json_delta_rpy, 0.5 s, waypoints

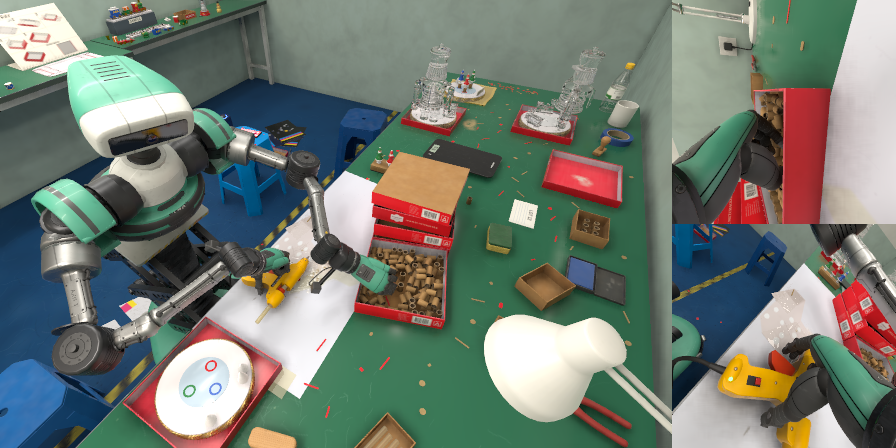R 446 22 24, 0 1 -100, -4 100 1, 92, tips 15 -6 124, 24 101 125, 6 101 125, -10 40 66, -21 39 59. L 729 168 16, 19 65 -73, -96 27 -1, 12, tips 15 -27 124, 15 -66 125, 6 -44 74, -10 -40 66, -22 -39 60. Base. Camera 923 -393 809, -38 61 -70, 86 52 -2

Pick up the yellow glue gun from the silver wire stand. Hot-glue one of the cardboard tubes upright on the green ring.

{"right": {"position": {"x": 0.3, "y": 0.0, "z": 1.7}, "rotation": {"roll": 0.0, "pitch": 0.1, "yaw": 0.0}, "thumb": {"thumb_x": -0.1, "thumb_y": -0.2, "thumb_z": -0.1}, "index": {"index_x": -0.1, "index_y": 0.2, "index_z": 0.0}, "middle": {"middle_x": -0.1, "middle_y": 0.5, "middle_z": 0.1}, "ring": {"ring_x": 0.0, "ring_y": 0.7, "ring_z": -0.1}, "little": {"little_x": 0.2, "little_y": 0.0, "little_z": -0.1}}, "left": {"position": {"x": 0.1, "y": 0.7, "z": -0.1}, "rotation": {"roll": 0.0, "pitch": 0.3, "yaw": 0.0}, "thumb": {"thumb_x": 0.4, "thumb_y": -0.3, "thumb_z": 0.0}, "index": {"index_x": 0.2, "index_y": -0.1, "index_z": 0.1}, "middle": {"middle_x": -0.1, "middle_y": 0.1, "middle_z": -0.5}, "ring": {"ring_x": -0.1, "ring_y": -0.5, "ring_z": -0.1}, "little": {"little_x": 0.3, "little_y": 0.1, "little_z": -0.1}}, "base": {"forward": 0.0, "left": 0.3, "turn_left": 0.0}}
